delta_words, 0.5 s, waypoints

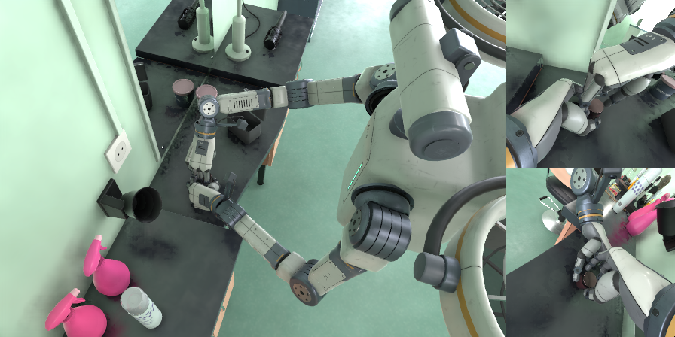R -93 929 578, 0 100 1, -20 1 -98, 21, tips 6 22 125, 25 73 125, 6 43 70, -10 40 63, -22 40 57. L -97 954 573, 6 59 81, 100 0 -7, 30, tips 16 -25 124, 24 -69 125, 6 -69 125, -10 -43 56, -22 -42 51. Camera 973, 4 84 55, 100 -5 0

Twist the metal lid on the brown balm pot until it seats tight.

R right 0 close 21t496517500i504483498m500500500r500500500l500500500 L right 0 tipaway 0 close 15t500491498i499506499m500506499r500501500l501500500
